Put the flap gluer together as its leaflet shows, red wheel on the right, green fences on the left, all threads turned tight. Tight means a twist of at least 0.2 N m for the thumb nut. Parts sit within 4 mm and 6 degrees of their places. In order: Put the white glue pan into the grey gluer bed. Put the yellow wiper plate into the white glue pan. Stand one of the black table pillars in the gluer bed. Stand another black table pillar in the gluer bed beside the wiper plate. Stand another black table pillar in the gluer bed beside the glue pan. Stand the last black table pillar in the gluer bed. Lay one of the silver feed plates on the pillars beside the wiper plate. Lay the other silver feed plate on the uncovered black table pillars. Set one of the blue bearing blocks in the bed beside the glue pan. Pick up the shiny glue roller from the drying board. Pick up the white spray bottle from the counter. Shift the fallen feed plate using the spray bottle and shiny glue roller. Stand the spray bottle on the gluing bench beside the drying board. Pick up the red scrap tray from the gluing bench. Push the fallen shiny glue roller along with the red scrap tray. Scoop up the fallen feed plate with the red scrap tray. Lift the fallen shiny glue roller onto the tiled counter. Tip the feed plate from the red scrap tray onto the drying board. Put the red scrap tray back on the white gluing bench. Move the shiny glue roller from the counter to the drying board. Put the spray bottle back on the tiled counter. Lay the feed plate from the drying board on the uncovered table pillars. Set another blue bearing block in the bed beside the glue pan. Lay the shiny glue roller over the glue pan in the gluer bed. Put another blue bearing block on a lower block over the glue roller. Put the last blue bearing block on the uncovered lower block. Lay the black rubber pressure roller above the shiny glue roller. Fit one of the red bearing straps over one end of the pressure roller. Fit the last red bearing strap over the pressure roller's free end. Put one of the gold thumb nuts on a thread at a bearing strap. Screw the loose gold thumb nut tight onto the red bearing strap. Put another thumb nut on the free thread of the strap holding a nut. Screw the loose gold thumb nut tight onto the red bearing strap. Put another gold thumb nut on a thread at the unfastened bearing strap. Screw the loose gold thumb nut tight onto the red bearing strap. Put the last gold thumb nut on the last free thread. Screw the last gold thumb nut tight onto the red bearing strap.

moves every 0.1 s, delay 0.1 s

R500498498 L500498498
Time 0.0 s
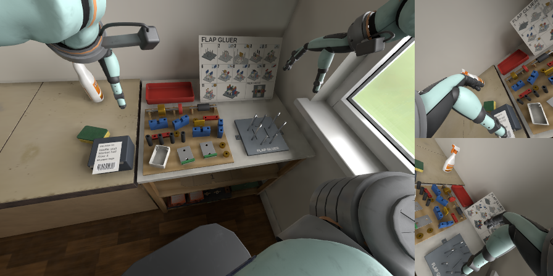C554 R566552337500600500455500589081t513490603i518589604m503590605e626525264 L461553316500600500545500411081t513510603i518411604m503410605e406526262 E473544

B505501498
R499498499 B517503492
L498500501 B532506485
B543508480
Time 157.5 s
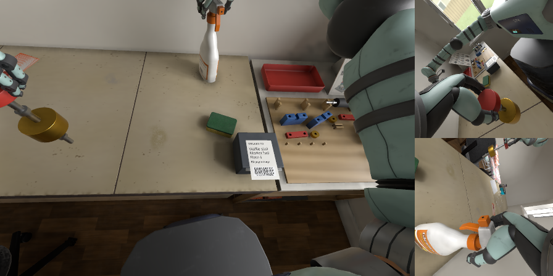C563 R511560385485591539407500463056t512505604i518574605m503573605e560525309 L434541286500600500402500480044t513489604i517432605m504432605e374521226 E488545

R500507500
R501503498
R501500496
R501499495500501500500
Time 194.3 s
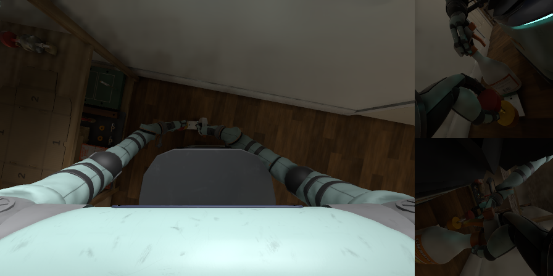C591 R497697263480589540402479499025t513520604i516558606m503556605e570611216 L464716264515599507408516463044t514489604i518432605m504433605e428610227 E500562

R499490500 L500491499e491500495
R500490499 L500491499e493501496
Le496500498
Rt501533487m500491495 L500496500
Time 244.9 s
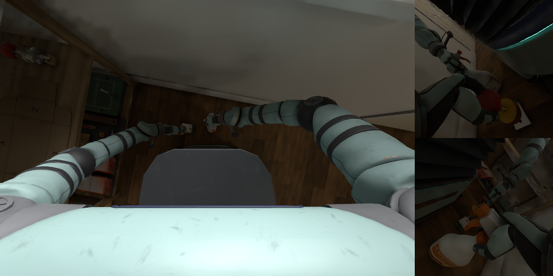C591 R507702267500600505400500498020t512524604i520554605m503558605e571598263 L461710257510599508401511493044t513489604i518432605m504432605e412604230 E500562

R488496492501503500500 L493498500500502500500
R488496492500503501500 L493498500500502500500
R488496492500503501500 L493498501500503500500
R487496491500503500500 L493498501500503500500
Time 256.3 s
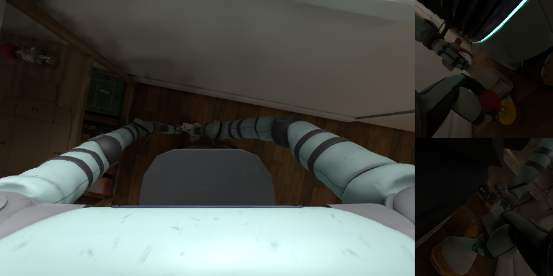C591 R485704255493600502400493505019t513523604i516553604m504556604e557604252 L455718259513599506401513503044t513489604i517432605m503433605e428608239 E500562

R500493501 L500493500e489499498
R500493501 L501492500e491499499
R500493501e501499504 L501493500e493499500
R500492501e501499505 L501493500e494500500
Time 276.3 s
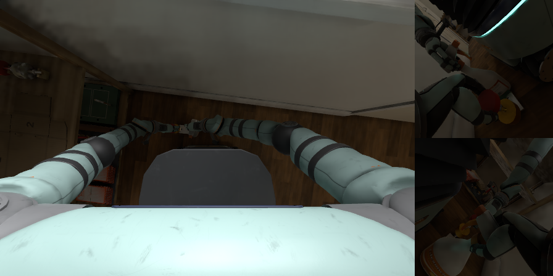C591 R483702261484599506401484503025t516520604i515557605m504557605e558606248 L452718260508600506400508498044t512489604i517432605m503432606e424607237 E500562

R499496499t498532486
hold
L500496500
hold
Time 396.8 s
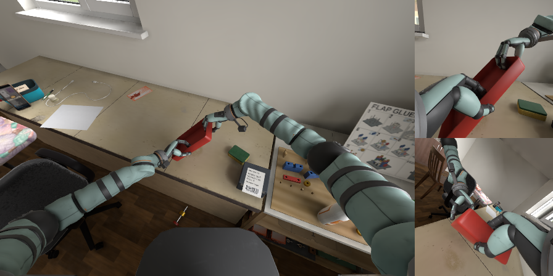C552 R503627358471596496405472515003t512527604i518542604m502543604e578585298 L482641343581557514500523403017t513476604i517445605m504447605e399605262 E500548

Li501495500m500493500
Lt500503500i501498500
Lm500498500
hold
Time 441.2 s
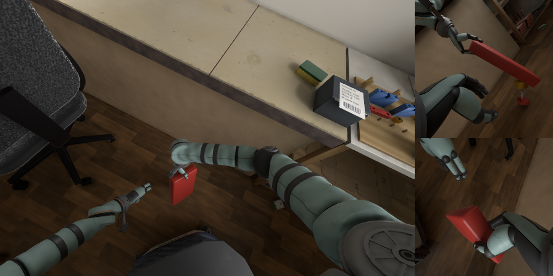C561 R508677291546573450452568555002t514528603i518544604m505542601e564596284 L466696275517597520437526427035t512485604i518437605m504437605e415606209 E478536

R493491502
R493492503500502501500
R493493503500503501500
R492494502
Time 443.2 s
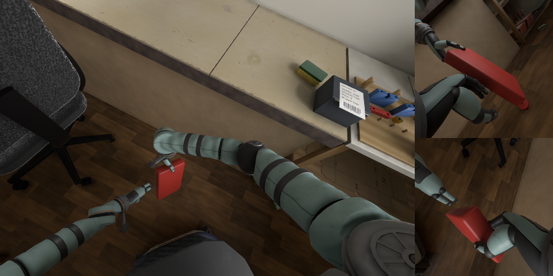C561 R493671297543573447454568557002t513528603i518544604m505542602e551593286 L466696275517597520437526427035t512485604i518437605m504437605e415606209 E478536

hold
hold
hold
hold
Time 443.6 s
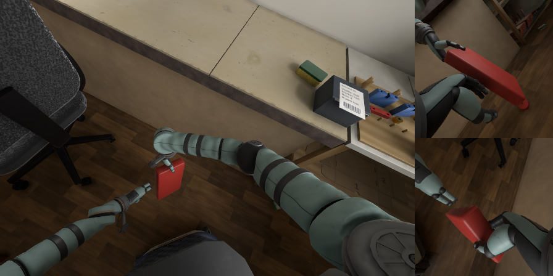C561 R493671297543573447454568557002t513528603i518544604m505542602e551593286 L466696275517597520437526427035t512485604i518437605m504437605e415606209 E478536

hold
Rt501529486m499490495
R501498498
R504497494
R507496490
R510496487m500491496
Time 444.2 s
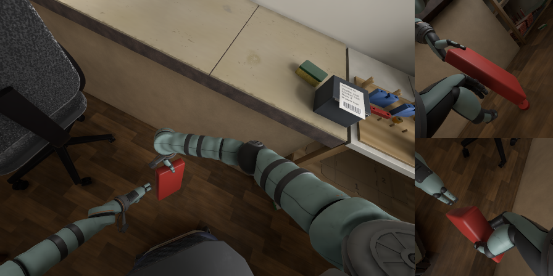C561 R494670296543574447454568557002t513528603i518544604m505542602e552593286 L466696275517597520437526427035t512485604i518437605m504437605e415606209 E478536

R511497486
R511497485m500493497
R511497485m502496499
R514497486499497500500
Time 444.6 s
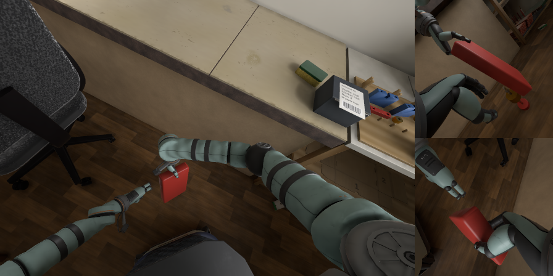C561 R498670290543574448454568558002t512528603i518544604m502543602e559594285 L466696275517597520437526427035t512485604i518437605m504437605e415606209 E478536

R517499489500493500500
R521502497500486501500m501492496
R525505503500481501500
R526506505500479500500e513496503
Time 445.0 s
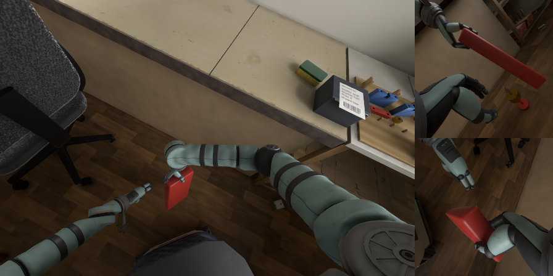C561 R506670286548574453447567552003t512529603i518544604m503544603e566595285 L466696275517597520437526427035t512485604i518437605m504437605e415606209 E478536

R526506505500478500500e513495503
R526506505500477501500
R526506504499478501500
R526506501499478500500
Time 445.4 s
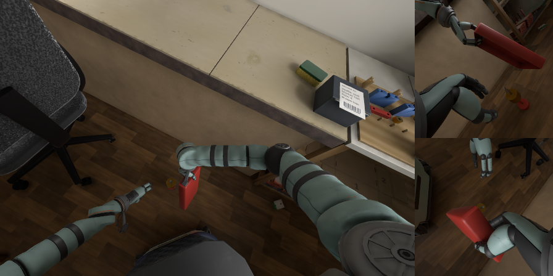C561 R518674289560575472432566531003t512529603i518544604m503544602e573593285 L466696275517597520437526427035t512485604i518437605m504437605e415606209 E478536

R524506498500478501500
R523506495500478501500
R523506492500478500500
R522506489499478500500
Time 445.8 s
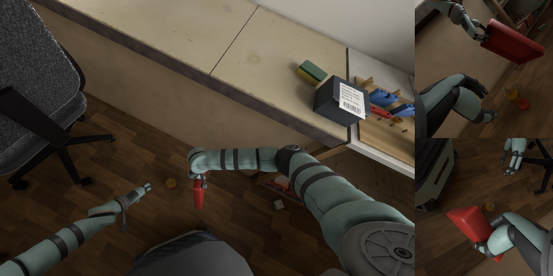C561 R529678289565576493424565506003t512529603i518544604m503544603e581592284 L465696275517597520437526427035t512485604i518437605m504437605e415606209 E478536

R521506486499478501500
R520506483499478501500
R520506481499478500500
R520506480499478500500
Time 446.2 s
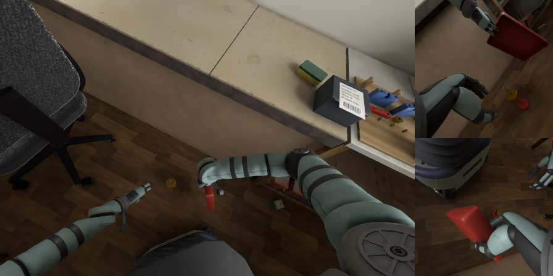C561 R538681284562577515426564479003t512529603i518544604m503544602e588591282 L465696275517597520437526427035t512485604i518437605m504437605e415606209 E478536

R520506480499478501500
R518506481499480501500
R516505483500483500500
R511502488500487500500t504528486m501491495
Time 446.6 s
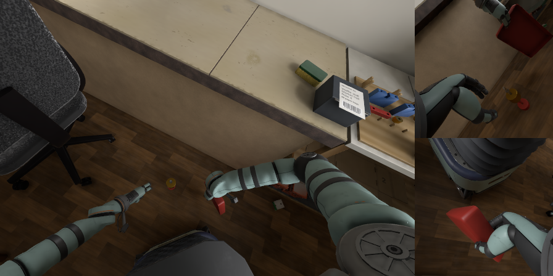C561 R547685276553578534436563455003t512529603i518544604m503544602e594591279 L465696275517597520437526427035t512485604i518437605m504437605e415606209 E478536

R507501493499492500500
hold
R501498499m499488493
hold
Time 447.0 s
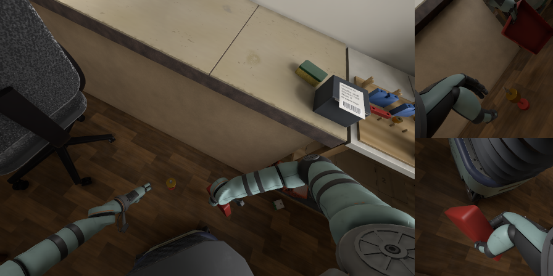C561 R550686273548578540443562447003t513529603i518544604m506544602e596590278 L465696275517597520437526427035t512485604i518437605m504437605e415606209 E478536

hold
Rm500491496 B501499498
B505497489
Rm501492497 B512493475
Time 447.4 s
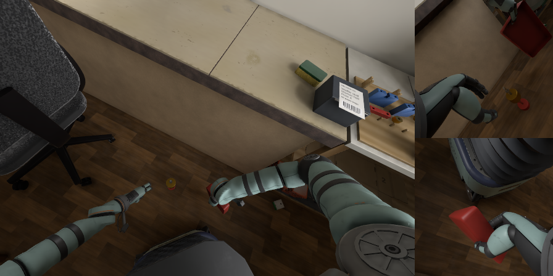C561 R550686273548578540443563447002t512529603i518544604m503543602e596590278 L466696275517597520437526427035t512485604i518437605m504437605e415606209 E478536

Ri499490496m502494498 B518489461
R500500500500500500500 B524485450
Rm501492496 B528482440
B531479434
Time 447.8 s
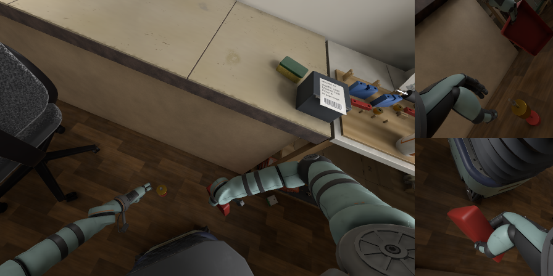C561 R550686273548578540443563447002t512529603i519544604m503544603e596591278 L466696275517596520437526427035t512485604i518437605m504437605e415606210 E478536

B533478430
Ri498491496m502494497 B533478430
B531479433
B528481438
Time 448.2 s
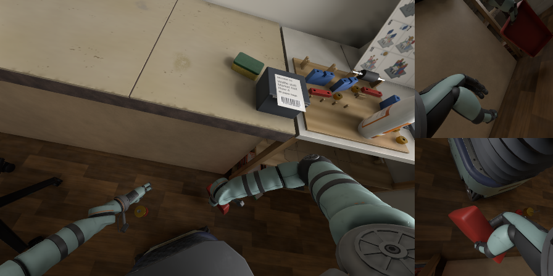C561 R550686272548578540443563447002t512529603i518544604m501544602e596590277 L466696275517597520437526427035t512485604i518437605m504437605e415606209 E478536

Rt503527487i499489496m502491496 B524484447
B519488459
B513492472
Ri500488495m501490494 B506496487
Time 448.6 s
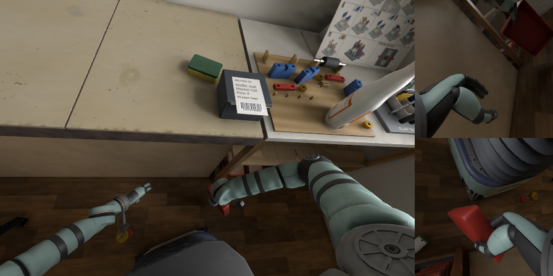C561 R550686272548578540443562447002t513529603i517545604m503544603e595590277 L465696274517597520437526427035t512485604i518437605m504437605e414606208 E478536

hold
Ri499489496
Ri498492497m501490495
hold
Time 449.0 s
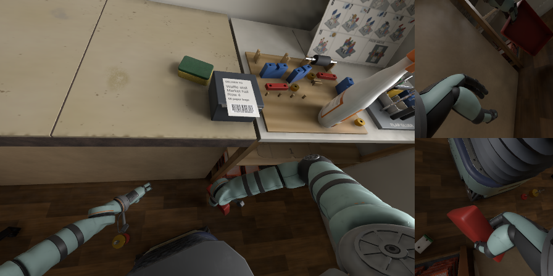C561 R550686273548578540443563447002t513529603i520544604m503544603e596590278 L465696275517597520437526427035t512485604i518437605m504437605e415606209 E478536

Ri498490496
hold
hold
R504498500 L500498499501502500500
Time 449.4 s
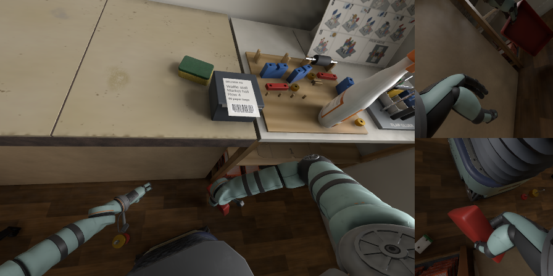C561 R550686273548578540443563447002t513529603i518544604m503544603e595590277 L465696275517597520437526427035t512485604i518437605m504437605e415606209 E478536

R509499501501499500500i500489496 L500498498501504499500
R515500502 L500497498501505499500
R519500503502499500500 L499497498501505499500
R523500504502498500500t502528487i498491496 L499497498501505499500
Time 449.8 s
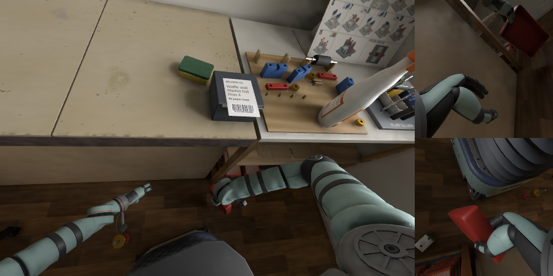C561 R554687273548578541443563447002t513529603i519544604m503544603e598589277 L465695275519596520434528430035t512485604i518437605m504437605e414605211 E478536

R526500504502498500500 L499497498501505499500
R527501504503498500500 L499497499501505499500
R527501504503498500500 L500498498501506499500
R526500504502499500500t502527487i499489496m501490494 L500498498501506499500
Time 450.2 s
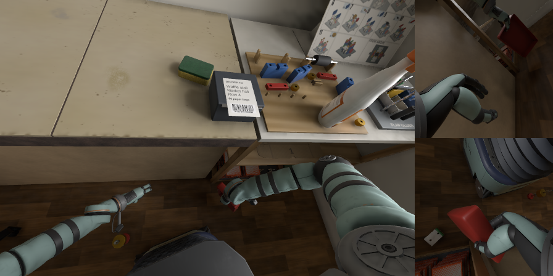C561 R565688275546576546444565448002t513529603i518544604m503544603e605585275 L465695274522596520429530436035t512485604i518437605m504437605e412603214 E478536

R526500504502499500500 L499497498501505499500
R526501504503498500500 L499497498500505499500
R527501504503498500500m499487492 L500497498501506498500
R527500504502498500500 L500497498501506498500
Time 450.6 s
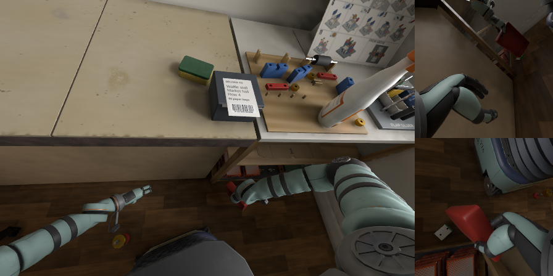C561 R576689278544575549445566449002t513529603i517544604m506544603e611581273 L465694273525595519425531442035t512485604i518437605m504437605e412601217 E478536

R526500504502498500500 L499497498501506499500
R526500505503498500500 L499497498501506499500
R526501504 L500497498501505499500
R526502503502499500500 L500497499501505499500
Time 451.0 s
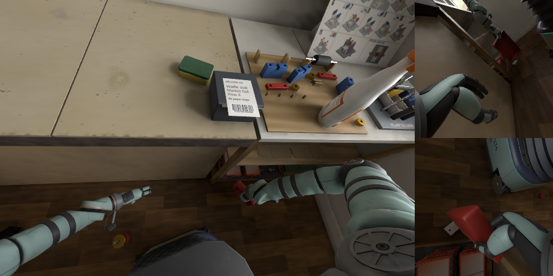C561 R588690280542573553447568450002t513529603i517544604m505543602e615577270 L465694273529594518420534450035t512485604i518437605m504437605e412600220 E478536

R524504503503498500500 L499497499500505498500
R517508503 L499498498500505498500
R510511501 L499498498501505499500
R504510500 L499497498501504499500
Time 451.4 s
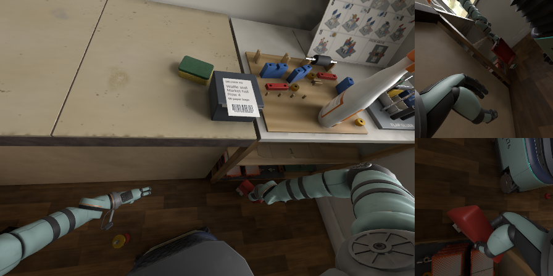C561 R598693282541572556447569450002t512529603i517544604m505544602e617577268 L465693272532593517417536457035t512485604i518437605m504437605e413599223 E478536

R500508499 L500497498500504499500
R500503500
hold
hold
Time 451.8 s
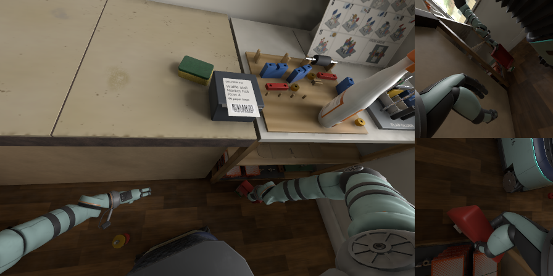C561 R599697282541572556447569451002t512529603i517544604m505543602e616580267 L464693272534593515416537461035t512485604i518437605m504437605e413599224 E478536

hold
R500502499501499500500
R501505498501499501500
R502507498501499501500
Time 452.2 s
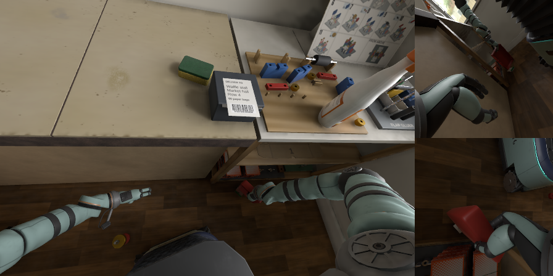C561 R599698282540571557447569451002t512529603i517544604m505544602e616581266 L465693272534593515416537461035t512485604i518437605m504437605e413599224 E478536

R502508498501499501500
R501507497501499501500
R500506496
R496503494
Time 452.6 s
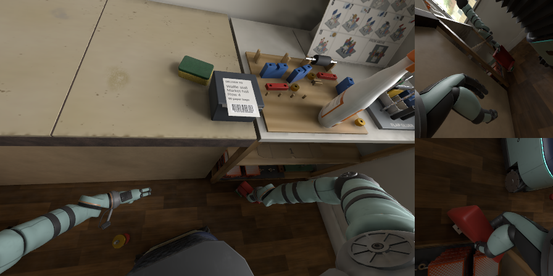C561 R600702281538572558447569451002t512529603i517544604m505543602e615584264 L465693272534593515416537461035t512485604i518437605m504437605e413599224 E478536

R493499493
R491498493500503500500
R490498494500507500500
R489498494500509500500
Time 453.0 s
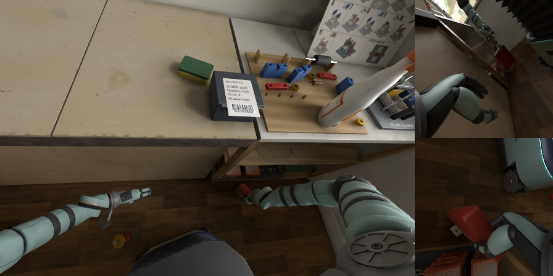C561 R597703279540572557445569452002t512529603i517544604m505543602e614586262 L465693272534593515416537461035t512485604i518437605m504437605e413599224 E478536

R489498495500511501500
R489498496500512501500
R489498496500512500500
R488498496499512500500m500488493
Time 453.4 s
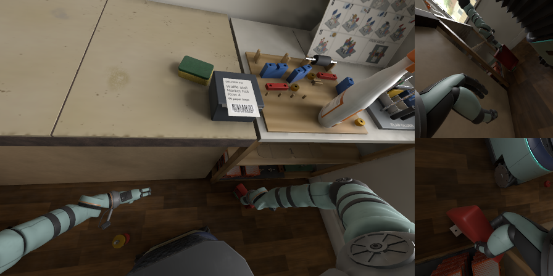C561 R592703277549572549437568462002t512529603i517544604m505543602e613588261 L465693272534593515416537461035t512485604i518437605m504437605e413599224 E478536

R488497498500512501500
R488497499500512501500i500489495m500489494e494504502
R488498499500512501500m501491495e493505503
R488498499500511500500
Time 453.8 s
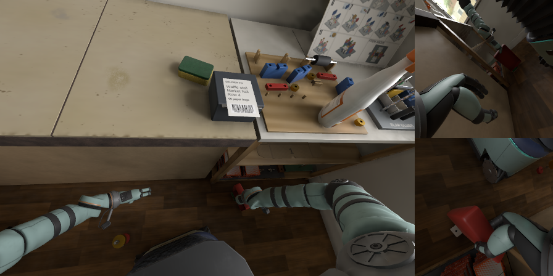C561 R587703276557573539431568475002t512529603i518544604m503543602e611590261 L464693272534593515416537461035t512485604i518437605m504437605e413599224 E478536

R489498498500511500500i499492497
R489498499500512501500
R488498500500512501500
R488498501500512501500
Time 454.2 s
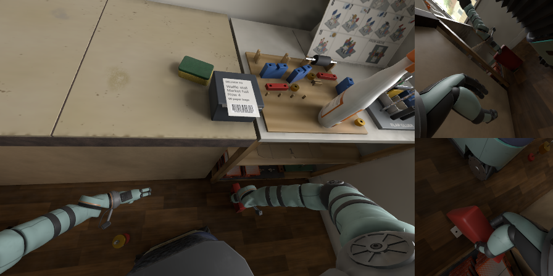C561 R583703275562573528427567487002t512529603i518544604m503543602e609592260 L465693272534593515416537461035t512485604i518437605m504437605e413599224 E478536

R488498502500512501500i499491497m501492496
R489497502500512500500
R488497502500512500500
R486498501500509501500i499489496m502493497
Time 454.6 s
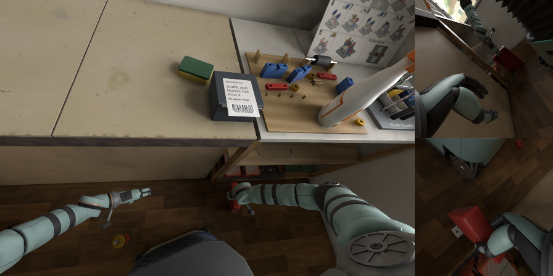C561 R578703275566573516426567501002t512529603i518544604m501543602e607595260 L465693272534593515416537461035t512485604i518437605m504437605e413599224 E478536

R484498502500506501500
R483498501500503501500
R483498501500501501500
R483498502
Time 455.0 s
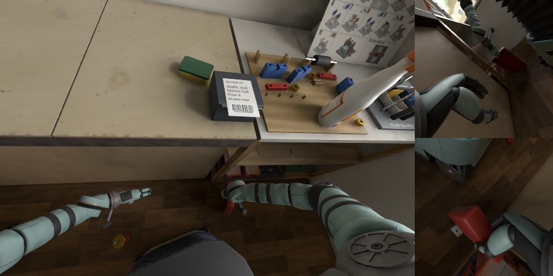C561 R571703276566574510425566507002t512529603i517544604m502543602e604597260 L465693272534593515416537461035t512485604i518437605m504437605e413599224 E478536

R482497502501500501500
R482497501501500502500
R482498500t502527487m502492496
R483498501500500501500
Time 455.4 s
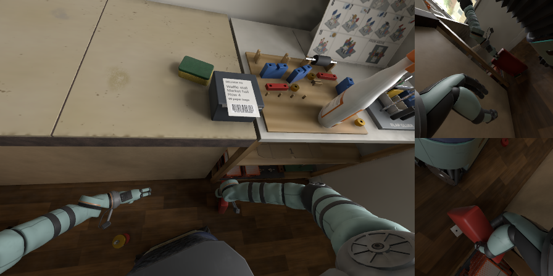C561 R563703277565575511424564508002t512529603i517544604m502543602e600600260 L465693272534593515416537461035t512485604i518437605m504437605e413599224 E478536

R482498501500500501500
R482498501500500501500m501490495
R482498501500500501500
R483497501500500501500
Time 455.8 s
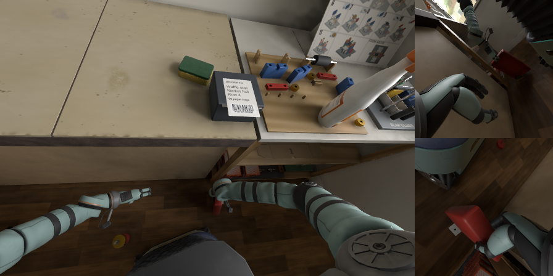C561 R555703277564576510423563508003t512529603i517544604m504544603e595602261 L465693272534593515416537461035t512485604i518437605m504437605e413599224 E478536

R482497501500500502500
R482498501500499501500
R483498500500497501500
R483498500500496501500
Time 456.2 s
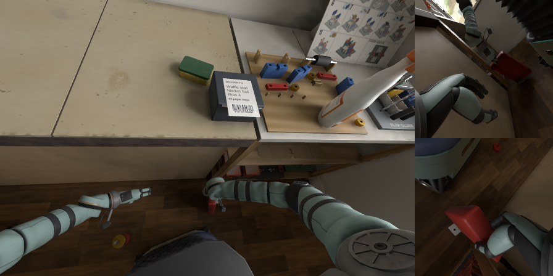C561 R547703278563577511422562507002t512529603i517544604m504543603e591604261 L465693272534593515416537461035t512485604i518437605m504437605e413599224 E478536

R482498500500495500500
R482498499500495500500
R482498499500495500500
R482498499500495500500
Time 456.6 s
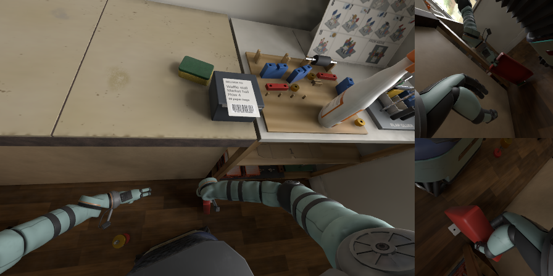C561 R539703278562577516422562501002t512529603i517544604m504543603e585606262 L465693272534593515416537461035t512485604i518437605m504437605e414599224 E478536

R483498498500495501500e485502505
R483498498500496501500e485502505
R482498498500498500500
R482498498500499500500
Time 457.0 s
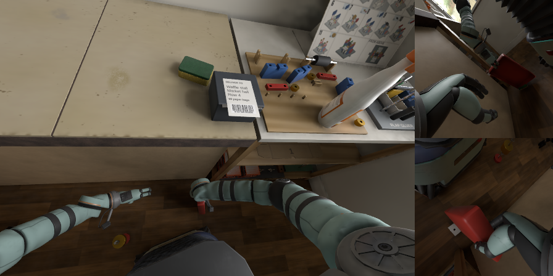C561 R531703278560577520422562496002t512529603i517544604m504543603e579607264 L465693272534593515416537461035t512485604i518437605m504437605e414599224 E478536

R482497498
R483498498
R482498498
R482498498
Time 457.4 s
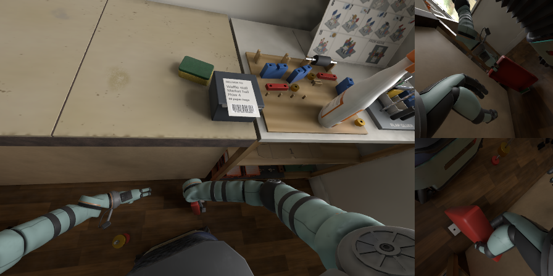C561 R523703277560577520422562495002t512529603i517544604m504543603e573609263 L465693272534593515416537461035t512485604i518437605m504437605e414599224 E478536

R483498498m501489494
R484498498
R484498499
R487497499m502491495
